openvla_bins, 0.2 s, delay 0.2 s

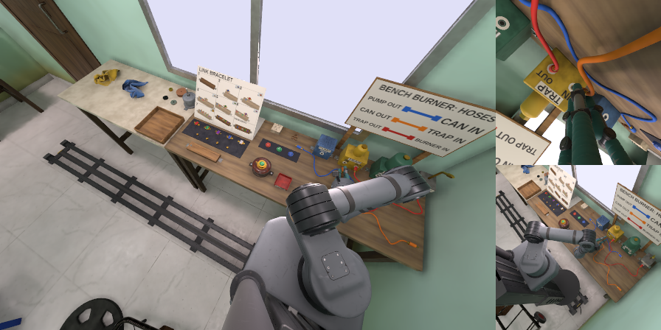R 492 29 916, 41 -50 76, -20 76 61, 17. Base. Head 28 62. Camera 875, 0 -47 -88

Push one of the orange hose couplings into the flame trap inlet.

131 123 131 128 128 128 0 128 128 128 128 128
